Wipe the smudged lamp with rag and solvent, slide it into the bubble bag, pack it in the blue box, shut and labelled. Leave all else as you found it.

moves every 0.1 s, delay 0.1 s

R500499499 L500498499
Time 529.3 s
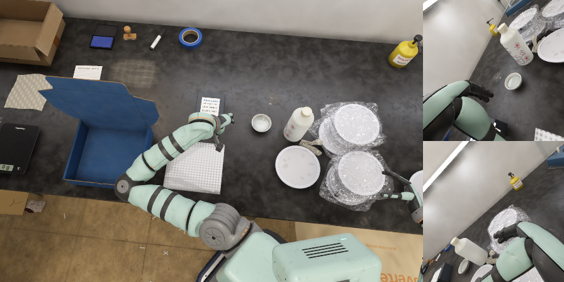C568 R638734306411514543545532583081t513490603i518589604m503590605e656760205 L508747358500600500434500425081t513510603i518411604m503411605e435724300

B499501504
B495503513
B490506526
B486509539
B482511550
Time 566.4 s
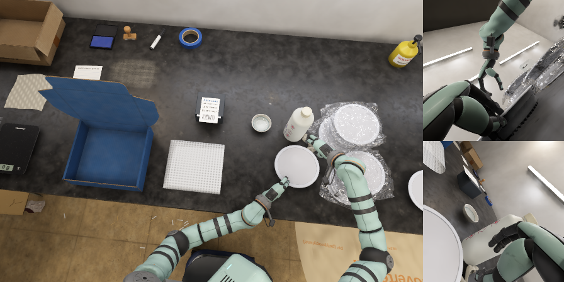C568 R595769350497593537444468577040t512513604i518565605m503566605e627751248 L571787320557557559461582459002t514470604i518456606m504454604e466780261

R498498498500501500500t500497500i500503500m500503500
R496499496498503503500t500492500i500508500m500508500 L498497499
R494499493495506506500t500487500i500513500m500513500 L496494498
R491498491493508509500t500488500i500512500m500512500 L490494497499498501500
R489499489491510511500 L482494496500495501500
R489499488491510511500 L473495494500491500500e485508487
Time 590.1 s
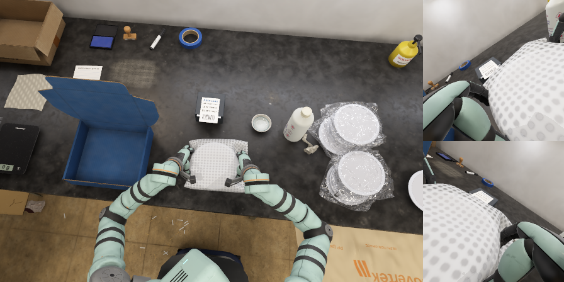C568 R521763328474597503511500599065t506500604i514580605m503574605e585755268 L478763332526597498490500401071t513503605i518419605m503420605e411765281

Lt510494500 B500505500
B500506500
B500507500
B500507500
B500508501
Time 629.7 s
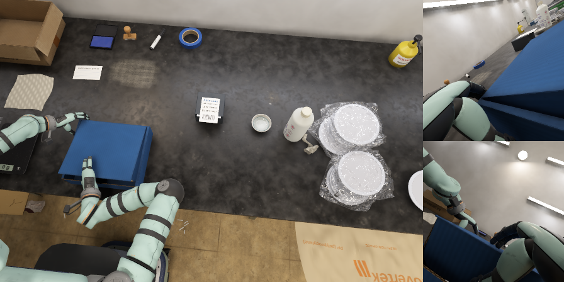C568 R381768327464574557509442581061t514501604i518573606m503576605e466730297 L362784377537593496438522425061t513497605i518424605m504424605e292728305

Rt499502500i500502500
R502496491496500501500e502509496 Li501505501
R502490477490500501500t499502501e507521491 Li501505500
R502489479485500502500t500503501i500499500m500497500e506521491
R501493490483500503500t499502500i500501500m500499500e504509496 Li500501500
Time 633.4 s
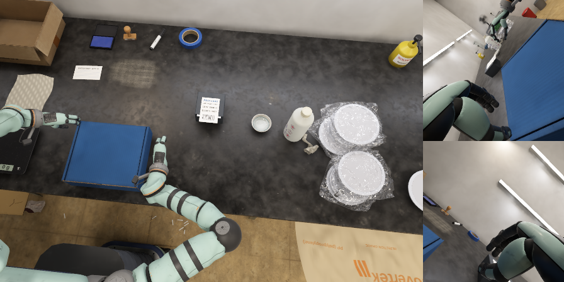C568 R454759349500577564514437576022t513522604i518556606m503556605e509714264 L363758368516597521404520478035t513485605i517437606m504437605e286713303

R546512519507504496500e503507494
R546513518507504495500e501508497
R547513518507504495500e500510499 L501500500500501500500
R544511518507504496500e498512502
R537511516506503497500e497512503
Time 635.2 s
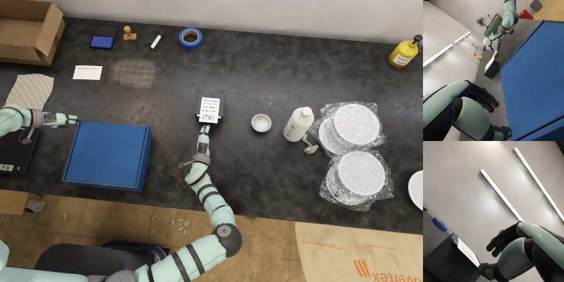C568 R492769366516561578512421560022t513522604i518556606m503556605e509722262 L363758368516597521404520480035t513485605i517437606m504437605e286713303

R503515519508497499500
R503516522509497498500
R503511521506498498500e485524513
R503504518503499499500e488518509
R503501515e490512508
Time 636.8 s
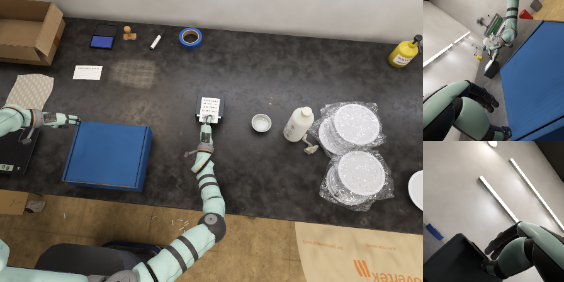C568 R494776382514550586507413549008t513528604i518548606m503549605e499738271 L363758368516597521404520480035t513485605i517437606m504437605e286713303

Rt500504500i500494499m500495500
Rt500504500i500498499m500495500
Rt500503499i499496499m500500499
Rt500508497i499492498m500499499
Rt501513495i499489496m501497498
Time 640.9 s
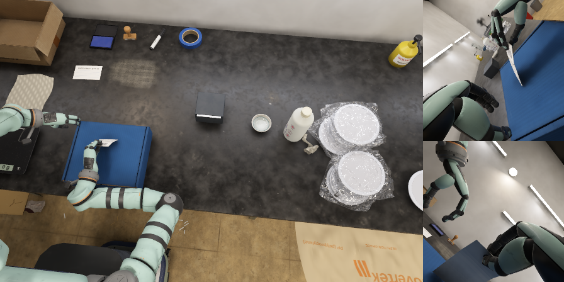C568 R394753346509564576506423564000t513534603i518542605m504544604e464749290 L363758368516597521404520480035t513485605i517437606m504437605e286713303

hold
R501499499 L503499499
R501502497 L510500496500503502500
R501507494 L520501492501506504500
R501510491 L528502490501508505500
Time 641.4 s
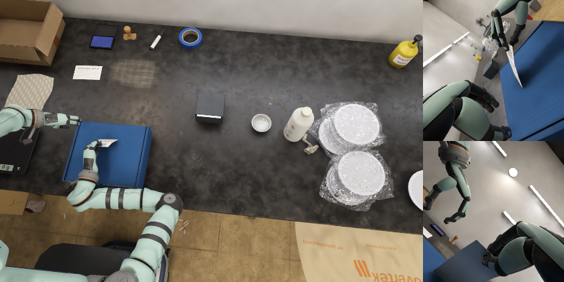C568 R394754345509564576506423564000t513534603i518542605m504544604e464750289 L365758368515597520403519482035t513485605i517437606m504437605e288713304

R500512489 L533503488501510506500
R500513488 L534503487501510507500
R500513489e497508496 L534503487501510507500
R500513490 L532504487501510507500
R500514491 L529507487501510506500
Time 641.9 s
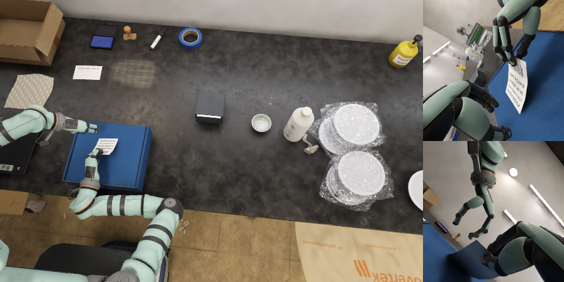C568 R393761339509564576506423564000t513534603i518542605m504544604e464755286 L382760362507598520400507500035t513485605i517437606m504437605e300713310

R500514492 L526513486
R500514492 L523518485e512505503
R500513493499500501500 L515517489
R500510495t502509497i499492497m500497498 L506513495
R500505497 L502512498
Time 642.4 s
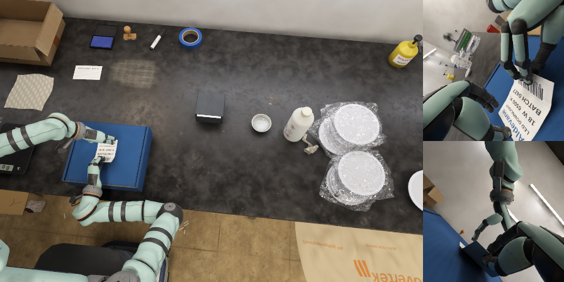C568 R393768336509564576506423564000t513534603i518542605m504544604e463760283 L394767355504598520400502509035t513485605i517437606m504437605e310715313

L501511499
L500509499
L500507499
L500507500500501501500i501500500
hold
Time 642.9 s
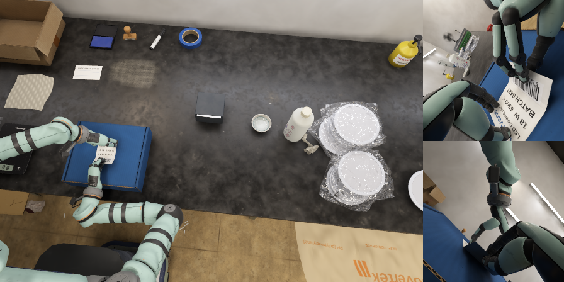C568 R393770334508565576507424564000t513534604i517542605m504544604e463760282 L395773354504598521400503508035t512485604i517437606m504437605e310718313

hold
hold
hold
Li502500500
Rt501505498i500495498m500499499
Rt499500500i500499500m500499500
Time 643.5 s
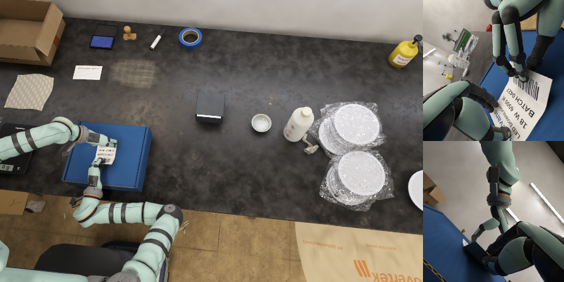C568 R393770334508565576507424564000t513534604i517542605m504544604e463760282 L395773354504598521400502509035t512484604i517437605m504437605e310718313

Rt500499500i500501500m500501500
Rt500498500i500502500m500502500 Lt501500501
Rt500498500i500505501m500503500
Rt500498500i500505500m500504500
Rt500491500i500511499m500509501 L501506500500500500500
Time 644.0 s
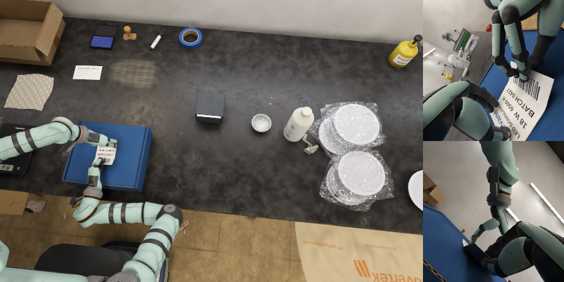C568 R393770334508565576507424564001t513531604i517542605m504546604e463760282 L395773354504598521400502509035t512484605i518437605m504437605e311718313

Rt500490500i500513500 Lt502501500
Rt500490500i501513500m500506501
Rt500493500i501506500
Rt500494500
hold
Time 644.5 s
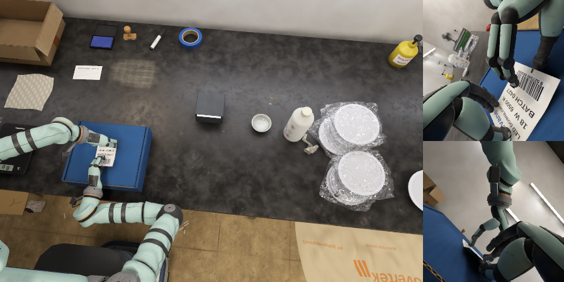C568 R393770335508564576507424564022t513521604i518557606m504555605e463760282 L395773354504598521400502509035t512485605i518437605m504437605e310717313

R501499499496500500500 Li500500501
R501499499489500501500e498499502 Lt503500500
R501499498484500502500t500497501 L500506501
R501498496482500502500 Li500499500
R500499493482500502500t500499501
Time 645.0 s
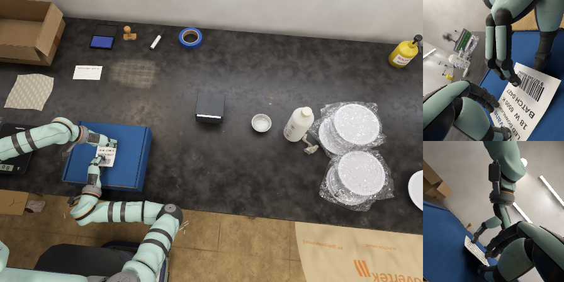C568 R393770334507575566508434574024t513519604i518556605m504555605e463760282 L395773354504598521400503509035t512485604i518438606m504437605e310718313

R500499490483500502500t500503500e490510494
R500499487487500502500t500505500e490510494 Li500499500
R500500486492500501500
R499501486496500500500
R499501488 Lt504500501
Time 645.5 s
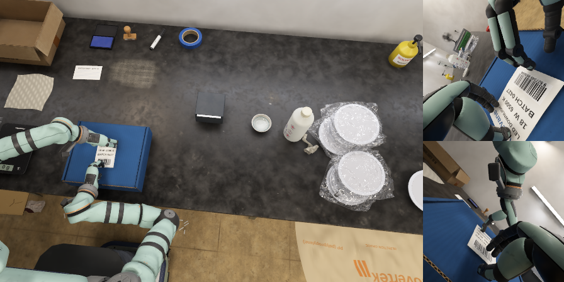C568 R392770326504590543509456590022t513522605i518556605m504555605e459766278 L395773354504598521400502509035t512485604i518437605m504437605e310718313

R500503491
R501506495
R501506499 Lt504500500i499499500
R501504501499500500500
hold
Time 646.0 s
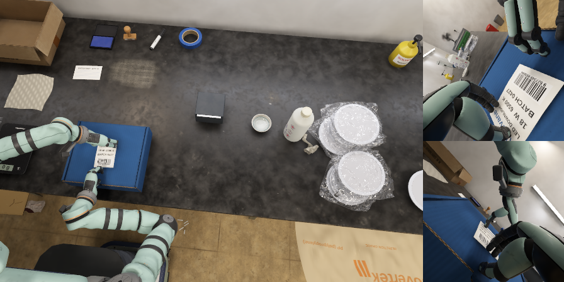C568 R392772321505590543509457590019t513524604i518556605m504555605e457770275 L395773354504598521400502509035t512484605i518437605m504437605e311718313

Li500499501
Rt499497501
L500505500
Rt499496501 L499504497t505501501
L498504491498500501500
Rt500495501 L498504484497501501500i501500500
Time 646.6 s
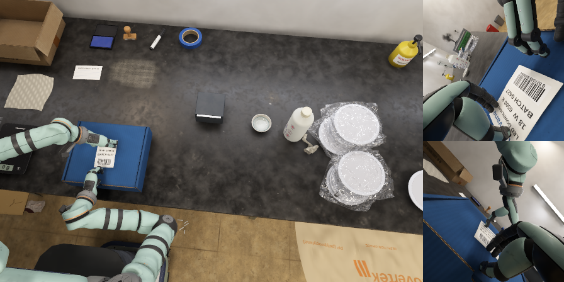C568 R391772321505591542509458590018t513525604i518556605m504555605e457770275 L395773353504598521400502509035t512484604i517436606m504437605e310718313

L498504480496501501500t505501500
L498505479496500501500t503500500
Rt499494501 L498505479496500500500i501500500
L498504478495500500500t504500500e491496498
L499504480495500501500
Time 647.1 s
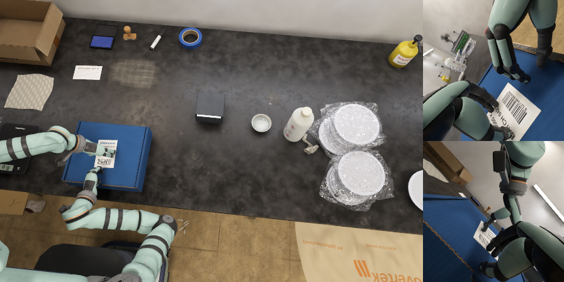C568 R391772321505591542509458590018t513525604i518556605m504555605e457770275 L393773344503599516400502509036t512485605i517437606m504437605e305716312

Rt499493501 L499504484496500501500
L499504489t504500500
L500504495
Rt499493501
Rt499492501 Li500500499
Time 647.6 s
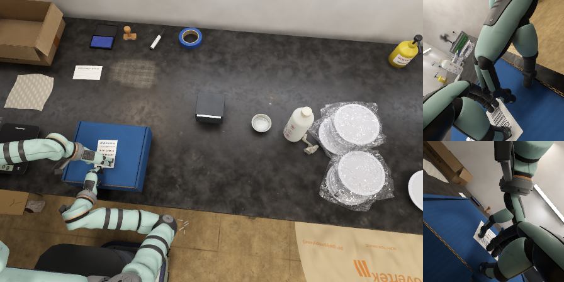C568 R391772321505591542509458590019t513524604i518556605m504555605e457770275 L393773335503599511400502509036t513485604i518437606m504437605e303713311

hold
R503497501 L498495500
R506486500e497499501 L494481502
R512476499e500498501 L486470504500498498500t499500500i500500501
R520472499500498501500t500503500e507496500 L477471503501494495500t497500500
R528475502500497503500t501505499e522492501 L471477501502490493500
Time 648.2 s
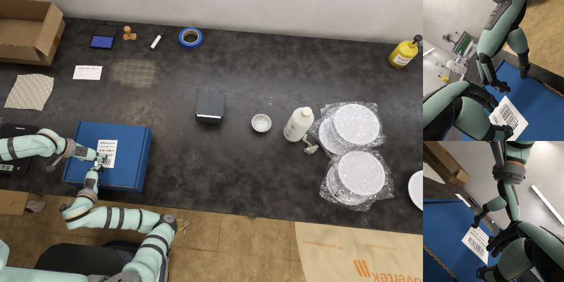C568 R395765321504591542508458590026t512517605i518556605m504555605e457770275 L388764336505599511400504507036t515485604i518436605m504437605e299709310

R535482505500495504500t501505499e538484500 L467483501502487492500t498500500
R539486507499494504500e549478497 L465487502502486492500
R540487507499494504500e553473492 L464488502503487492500
R541487507499494504500t500501500 L463487501503487491500
R542488508499494504500 L463487500502486491500
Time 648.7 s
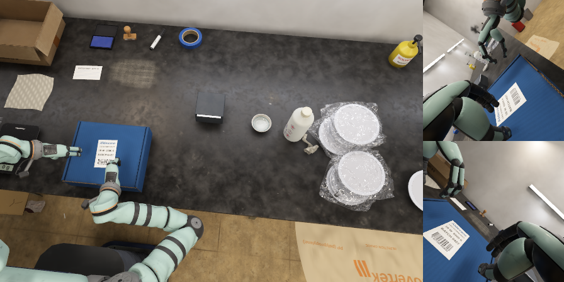C568 R412756324494591541503459591021t513522604i518556605m504555605e481760273 L370756337515597519403518485036t513485604i518437606m504437605e277704297

R542488508499493504500 L464488500502486491500
R542488508499493504500 L465489501503487491500
R538489507499494504500 L468489501503488492500
R532490506500495504500 L473491501502489494500
R522493505500497503500 L482494501501493496500
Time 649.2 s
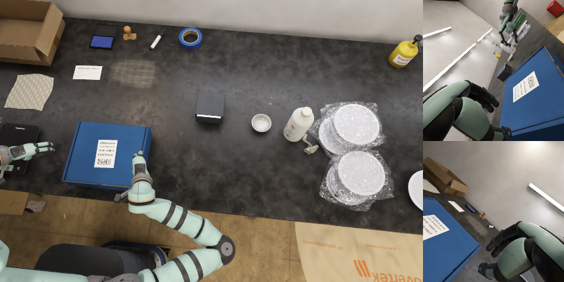C568 R436749328482591537493461592020t513523604i518556605m504555605e506744256 L348749338526592531416537461036t513485604i518437606m504437605e261700277

R510498503 L493497501500497498500
hold
hold
R501500500
hold
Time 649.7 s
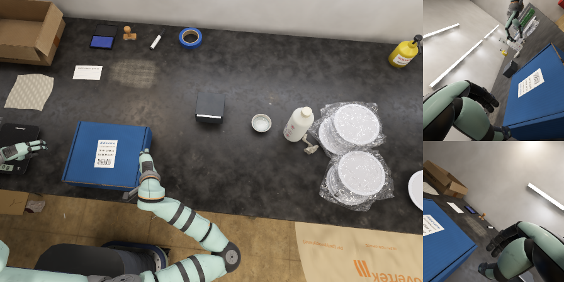C568 R439748329479591537492461592020t513523604i518556605m504555605e510740251 L345748338527591532419540457036t513485604i518437606m504437605e259698272

hold
R502500500 L503500500
L503501501
hold
hold
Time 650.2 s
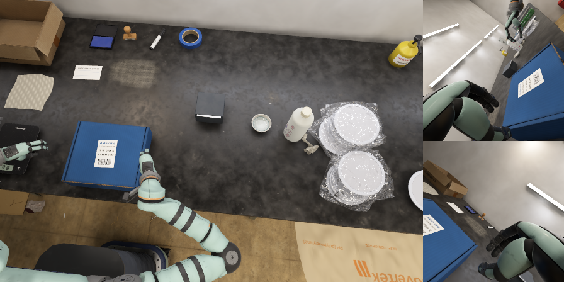C568 R440748329479591537492461592020t513523604i518556605m504555605e510740251 L345748338527591532419540457036t513485604i518437606m504437605e259699272

hold
hold
hold
hold
hold
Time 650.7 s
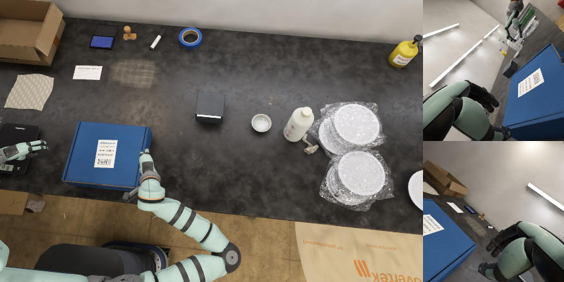C568 R440748329479591537492461592020t513523604i518556605m504555605e510740251 L345748338527591532419540457036t513485604i518437606m504437605e259699273

hold
hold
